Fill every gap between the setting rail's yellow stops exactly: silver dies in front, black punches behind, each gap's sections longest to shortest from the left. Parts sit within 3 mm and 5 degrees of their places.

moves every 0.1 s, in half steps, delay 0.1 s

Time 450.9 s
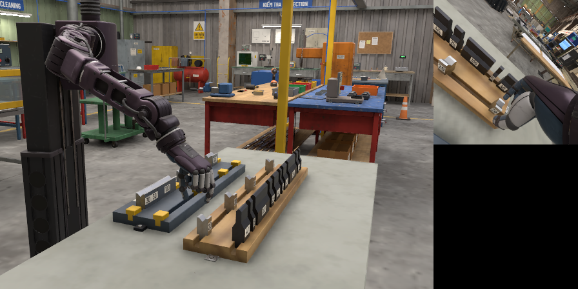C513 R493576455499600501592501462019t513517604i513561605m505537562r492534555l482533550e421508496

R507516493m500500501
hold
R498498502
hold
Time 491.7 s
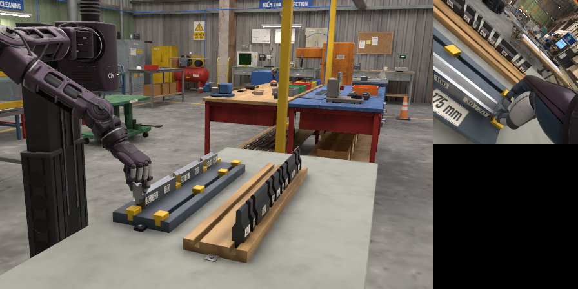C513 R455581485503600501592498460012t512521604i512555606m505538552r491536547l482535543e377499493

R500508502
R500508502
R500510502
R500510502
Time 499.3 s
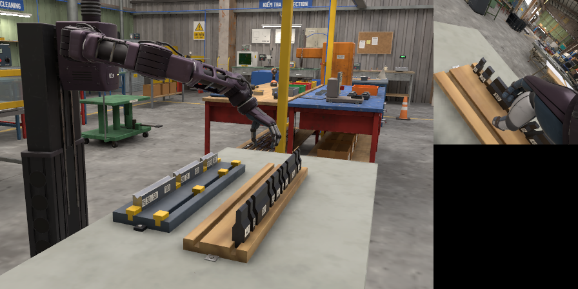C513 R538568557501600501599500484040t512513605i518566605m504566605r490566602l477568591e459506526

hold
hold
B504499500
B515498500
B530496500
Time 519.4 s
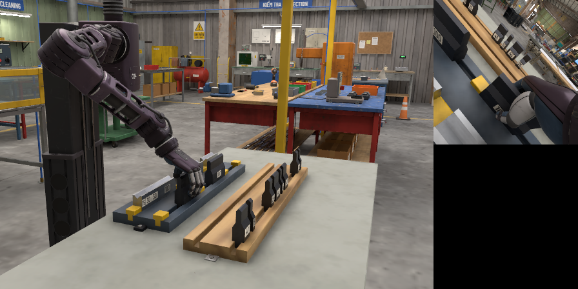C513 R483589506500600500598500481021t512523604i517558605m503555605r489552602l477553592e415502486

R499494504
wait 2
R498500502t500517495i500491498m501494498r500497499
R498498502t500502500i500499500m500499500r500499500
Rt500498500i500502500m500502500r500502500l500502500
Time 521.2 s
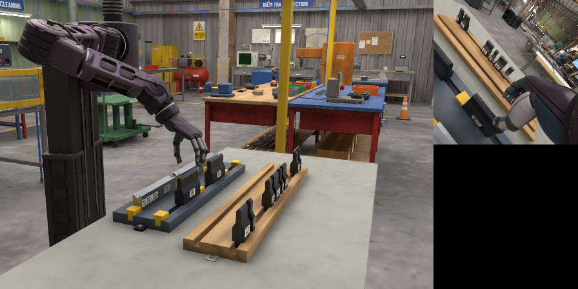C513 R486566502501600500598499481040t513513604i517566605m503566606r490567602l477568592e403496486

hold
hold
hold
Rt500499500i500501500
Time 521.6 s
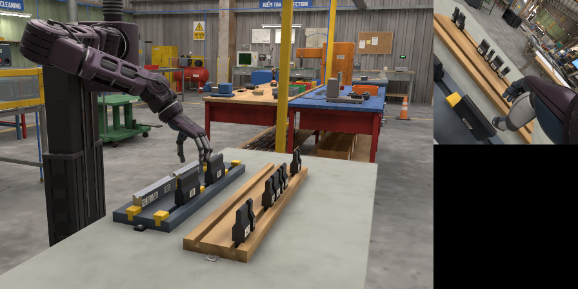C513 R487565500501600500598499481040t513513604i517566605m503566606r490566602l477568592e404496486

Rt500495501i501507501m501504500r500495498l500499500
Rt500486501i501515501m501512501r500480490l502486498
Rt500481499i502520499m502519500r501470473l505469485
Rt500482498i502514499m502519500r502474462l505467466
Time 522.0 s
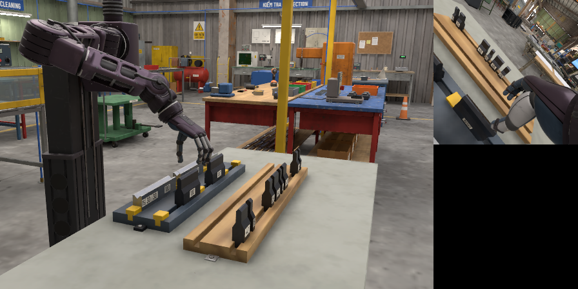C513 R487566500501600500598499481072t512497605i519583606m504580606r490540584l481544584e404496486

Ri501509498m501513499r501487465l502480464
Rl500496476
Rr500500493l500501490
Rr500501498
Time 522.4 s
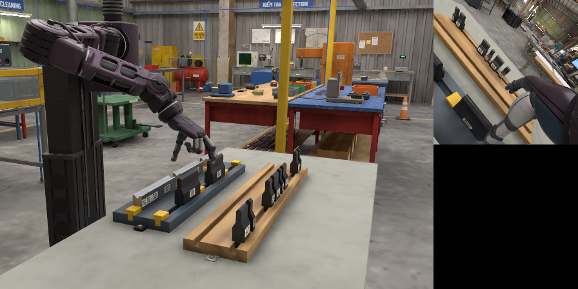C513 R487566500501600500598499481081t512489603i520589604m505590606r491533557l481533553e404496486

hold
R502498500t500509501i500493501m500494499l501500498
R509500489500504500500t500516501i500485501m500488500
R516500471500508500500t500515501i500486501m500488500
R529498448500510500500t500512500i500488500m500487500
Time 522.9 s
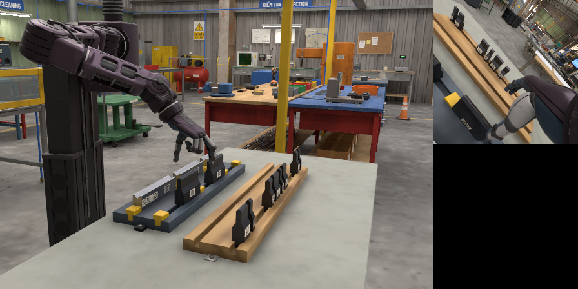C513 R488566498501600500598499479066t513501604i520578605m505581605r491534556l482533550e405496486

R539498430500510500500t500513500i500489500m500488500
R546498421500508500500t500514500i500489500m500488500
R547496417500508500500t500512500i500488500m500488500
R549498414498510500500t500503500i500495500m500490500
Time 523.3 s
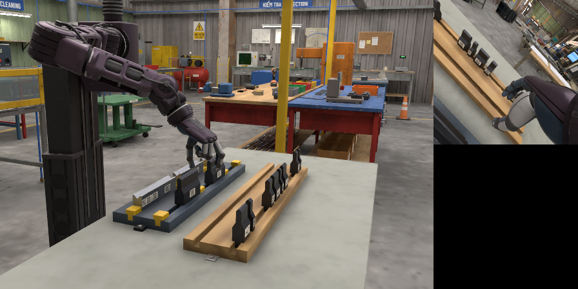C513 R496565482500600501596500473037t512516605i520564606m505566605r491534556l482533550e412498485

R549498414498510498500t500503500i500495500m500495500
R547500415498510498500m500499500
R545502415498510500500t501512497i500492498m500496498r500500498l500500499
R545510419498508500500t501504499i500497499m500497499r500500499l500501500
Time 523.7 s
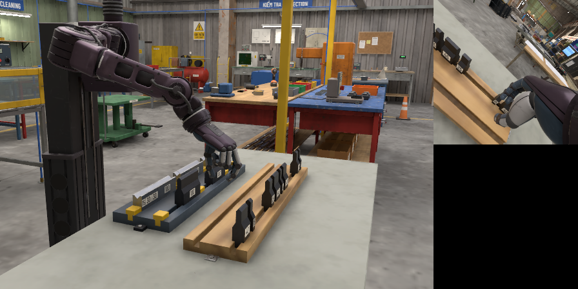C513 R506566463500600501594500466026t512520605i520558606m505559605r491534556l482533550e425501486

R542516427498508498500t500499500i500501500m500499500l500500501
R529522448498506498500r500500501l500500501
R514524472
R505516489
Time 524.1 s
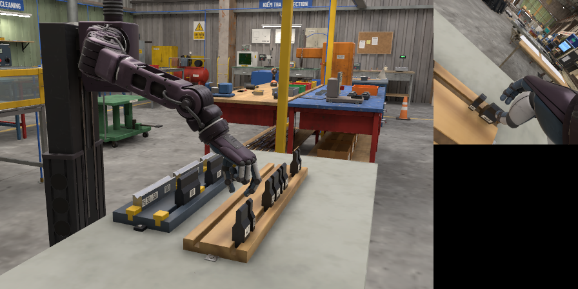C513 R514570449500600501592500462023t513522604i520557605m505558605r491534555l482533550e438506489

R500504498
hold
hold
hold
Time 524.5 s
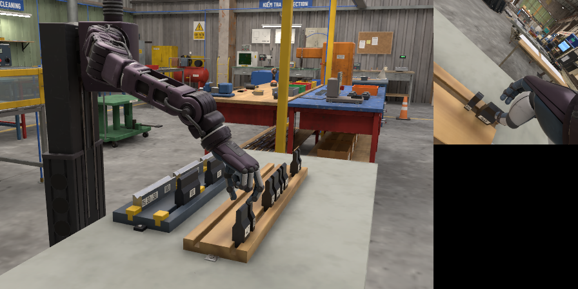C513 R515571448500600500592500462024t513521604i520557605m505558605r491534556l482533550e439507490

hold
R498510502e508500503
R498522502
R498526502
R498526502t500504500i500496500m500496500
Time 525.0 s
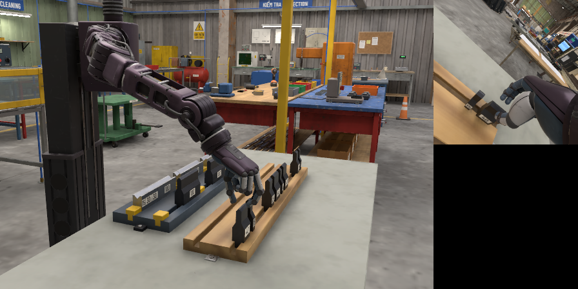C513 R514575448500600500592500461024t513521604i520557605m505558605r491534556l482533550e441508491

R499526504
R498524502t500504500i500495500m500496500
R498518502t500503500i500495500m500496500
R499512504t500503500i500495500m500496500
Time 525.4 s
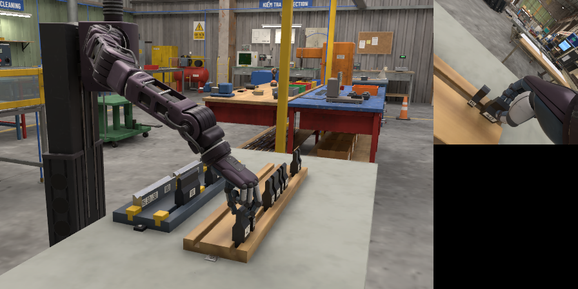C513 R514580448500600500592500462015t513525604i520553605m505554605r491534556l482533550e443512492

Rt500503500i500495500m500496500
R499500504t500503500i501500500m500496500
Rt500504500i500501499m500501500
Rt500503499i499496499m500499499
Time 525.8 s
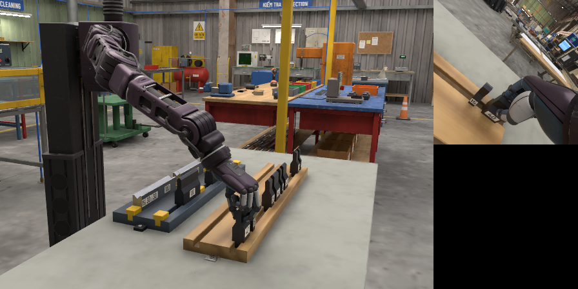C513 R515581447500600500592500461010t513528604i520550606m505550605r491534556l482533550e443512493

Rt501509497i498492498m500495498r500500498l500500498
Rt502515494i498489497m500491496l501500498
Rt502515494r500500497
R499494504t502516494i499490496l501501498
R499488504r500500498
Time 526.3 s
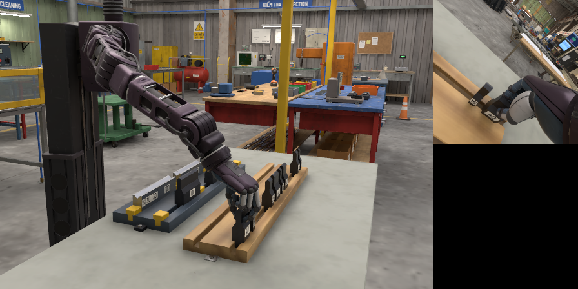C513 R515581448500600500592500462007t513529604i520549605m506549605r491534553l482533548e443512492

R499480504r500500498l500500498
R496472503r500500498l500500498
R496468503
R499468504r500500498l500500498
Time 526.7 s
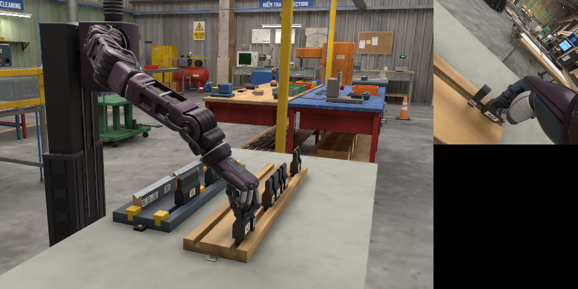C513 R515578447500600500592500461007t513529604i521548605m506549605r492534551l482533546e441510491

R499478504
hold
R497494505r500501498l500501499
hold
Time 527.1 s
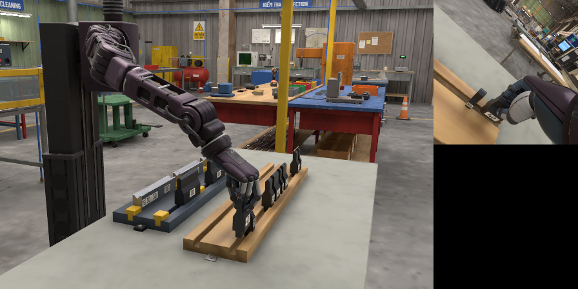C513 R515576447500600500592500462007t513529604i521548605m506549605r492534549l482533544e441509491

hold
hold
hold
hold
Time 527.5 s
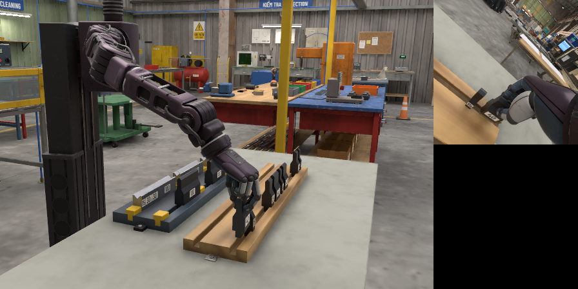C513 R515575447500600500592500461007t513529604i521548605m506549605r492535548l482534544e440508491

R497492506
hold
hold
R498494502
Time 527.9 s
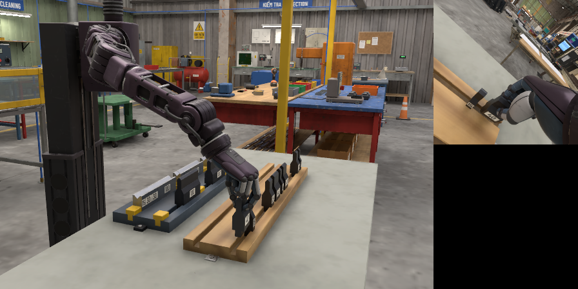C513 R514575448500600500592500462007t513529604i521548605m506549605r492535548l482534544e440508490

hold
R491492507
R474486516
R457480524500502500500
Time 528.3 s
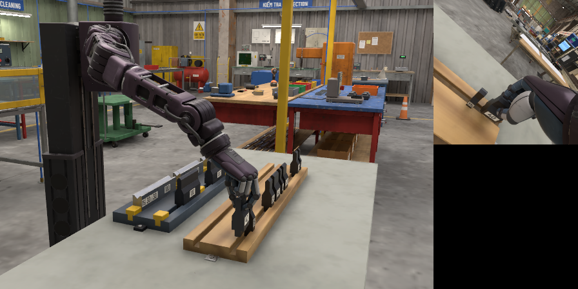C513 R513575449500600500592500462007t513529604i521548605m506549605r492535548l482534544e437507489

R443476538
R446476562
R463480586
R484486601t503517494r500501499l500501499
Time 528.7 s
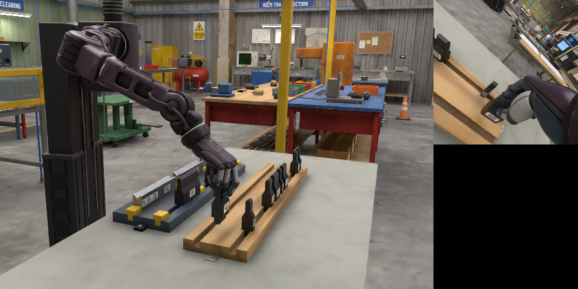C513 R502571460501600500592499461007t513529604i521548605m506549605r492535548l482534544e421501486

R501490609
R511494610
R517496609500502502500
R519496606
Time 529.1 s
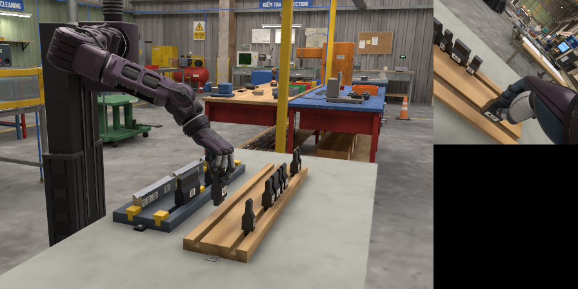C513 R504570483500600499592499460007t513529604i521548605m506549605r492536547l481535543e420500486

R521496606
R521496606e545506506
R521498606
R521496606
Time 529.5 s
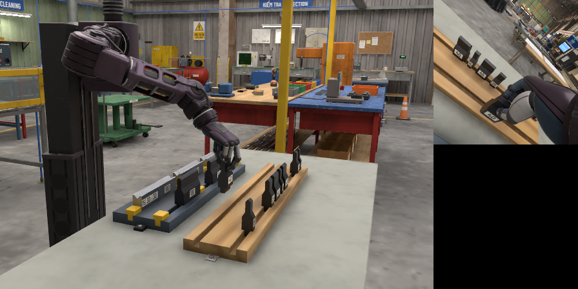C513 R509570505500600499592499460007t513529604i521548605m506549605r492536547l481535543e430502487

R519498606
R519496604
R521496604500502502500e575518530
R521496604e580516537
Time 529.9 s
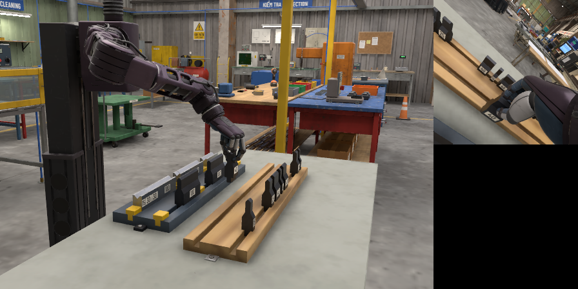C513 R514570528500600500591500459007t513529604i521548605m506549605r492536547l481535543e445507492

R521496606e581514543
R519496606e584502551
R517496605e589482560
R515498605e591468570
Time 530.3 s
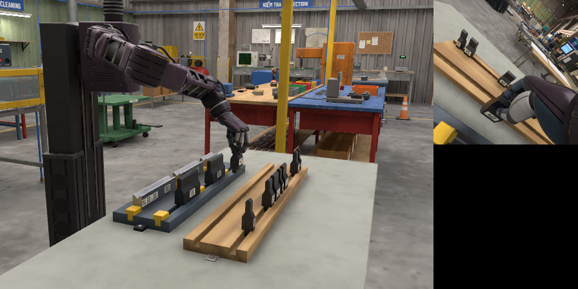C513 R518570550500600500591500459007t513529604i521548605m506549605r492536547l481535543e463507503

R513498605e588466583
R506498602e576464582
R495498594500502500500e567462588
R483502579e551468580
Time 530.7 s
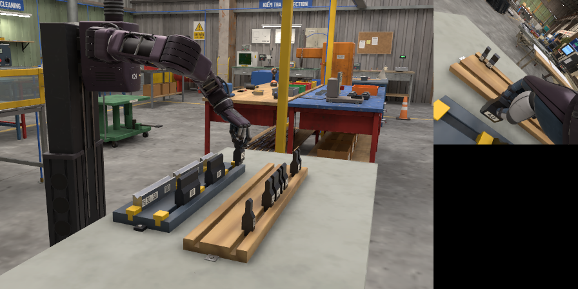C513 R520571571500600500591500458007t513529604i521548605m506549605r492536547l481535543e481500521

R473510564e540472571
R472516544e528480557
R481520525t503517493i497491497m499493497r500501500e515494534
R493514511e506500515
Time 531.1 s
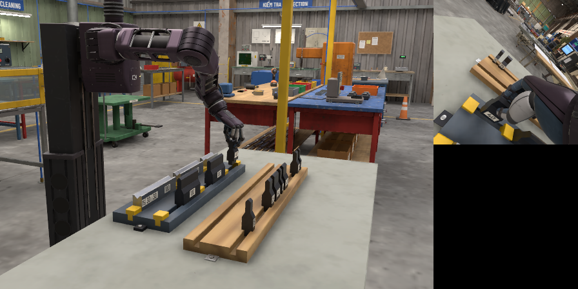C513 R515575581500600500591500458007t513529604i520548605m506549605r492536547l481535543e487496533

hold
hold
R496496503
R496496503
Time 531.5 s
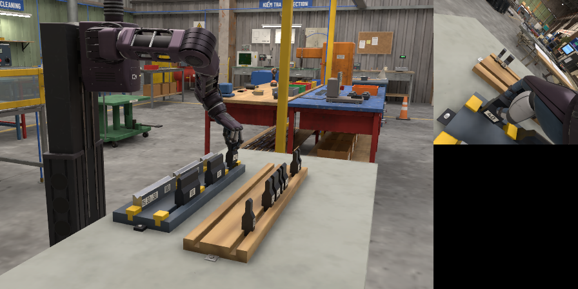C513 R515576582500600500591500458007t514530604i519550606m505549605r492536547l481535543e487497534

hold
hold
R498498500
hold
hold
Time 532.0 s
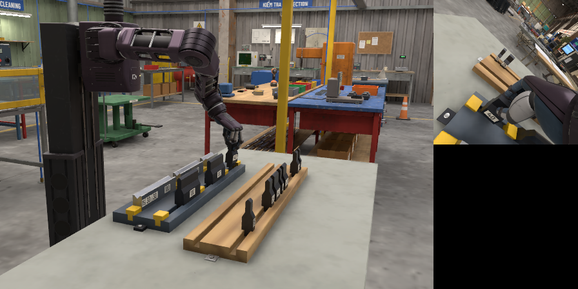C513 R515576581500600500591500458007t514530604i519550606m505549605r492536547l481535543e487497534

hold
R496494503497490494500t501516494i499489496e503486504
R496492503497480490500e503470510
R496492503497484492500
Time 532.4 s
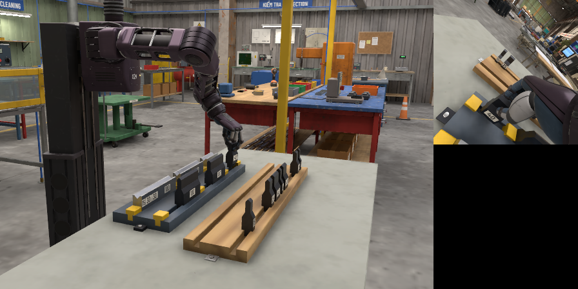C513 R515576581503600499594497465007t514530604i520549606m505549605r492536547l481535543e488494535

hold
hold
hold
hold
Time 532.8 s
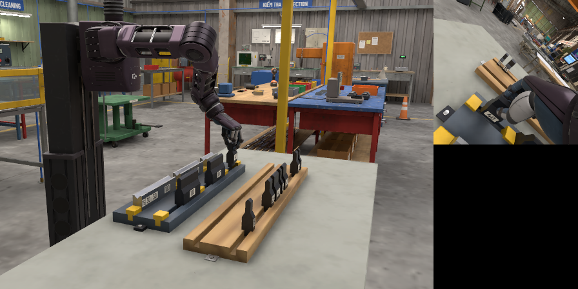C513 R515576581504600498594495467007t514529604i521549606m506549605r492536547l481535543e488493535

hold
R497498506500504498500e504498512
R497502508500510498500
R499506508498508498500
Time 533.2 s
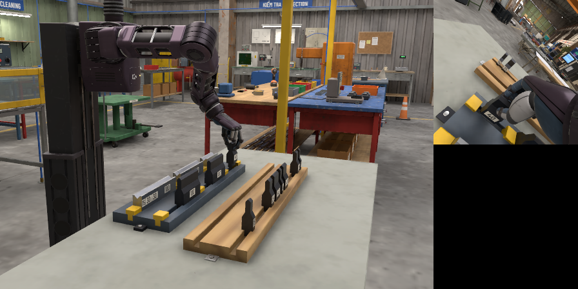C513 R515576582505600498593495464007t514529604i521549606m506549605r492536547l481535543e488494537

R499506508e507492523
R501508504
R499506504
R497508505
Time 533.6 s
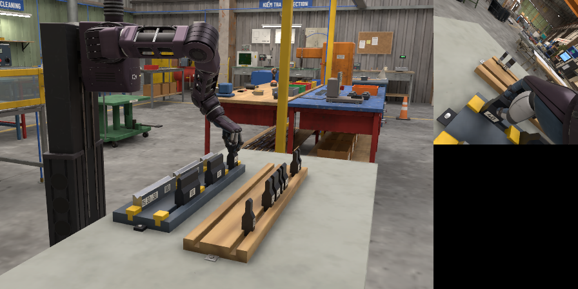C513 R515579582505600498593494463007t514529604i521549606m506549605r492536547l481535543e489494540

R499506504
R499504506
R499502506
R499500506
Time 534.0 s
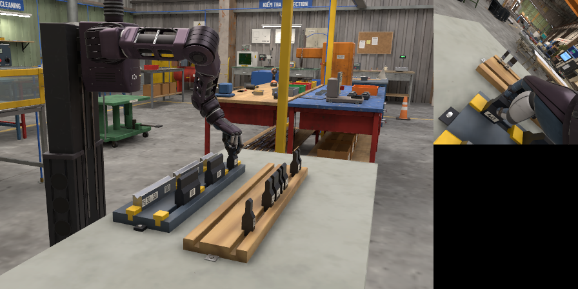C513 R516581583505600497593494463007t514529604i521549606m506549605r492536547l481535543e490496541

hold
R498498502
hold
hold
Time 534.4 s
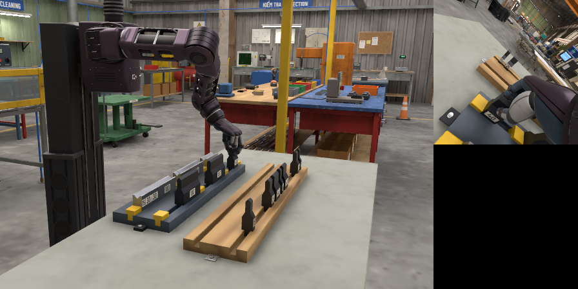C513 R516581583505600498593494463007t513529604i521549606m506549605r492536547l481535543e490496541

hold
R498500502t500508497i499495498m500496498
R496498501t501500500i500499500m500499500
Rt500498500i500502500m500502500
R498498502t500496500i500504500m500504500
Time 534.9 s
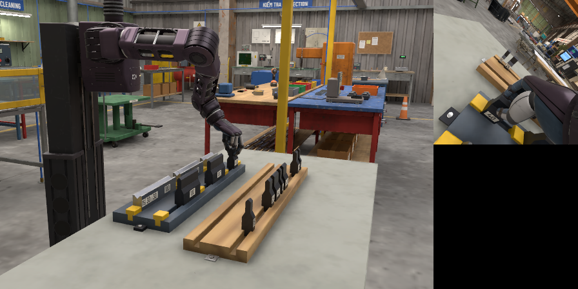C513 R516581583505600498593494463009t514528604i521550606m506550605r492536547l481535543e489496541

R498498502t499493500i500509500m500508500r500500501l500500501
R498494502t499493500i499508499r500500503l501498503e503492504
R498478502t500496500i499505499m500504500r500499503l501498505
R498460502t500499500i499501500r500498506l500499503
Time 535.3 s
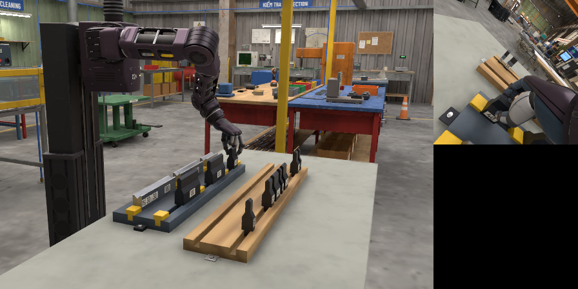C513 R516580583505600498593494463024t513521604i520558605m506557605r492536549l482534544e490494541

R504446501
R516442498500500502500i500499500r500500503l500500501e492452487
R545456492503502504500r500500502e493458491
R575474486l500500501e492474489
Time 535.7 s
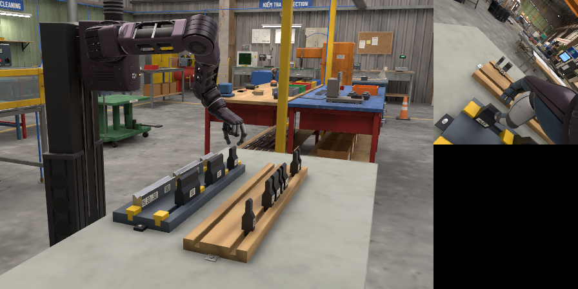C513 R518569582505600498593495463024t513521604i520558605m506558605r492535554l482534547e488485538

R595490483503500504500l500500501e497496496
R602498480r500499501l500500501e502520498
R606504479500500502500l501499502e504534501
R606508477
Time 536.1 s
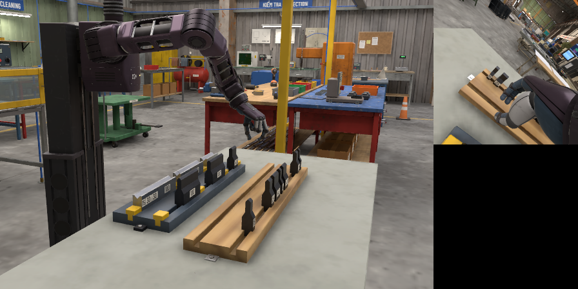C513 R539567578502600499593498462024t513521604i520557605m506558605r492534555l482533548e488488538

R604510476502502500500
R598512476502502500500
R576512479
R548512485e505540523
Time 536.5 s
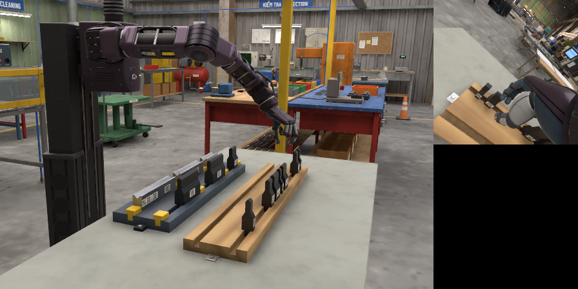C513 R561570572500600500592500461024t513521604i520557605m506558605r492533556l482533550e491497545

R521508493e501528510
R506502499
hold
hold
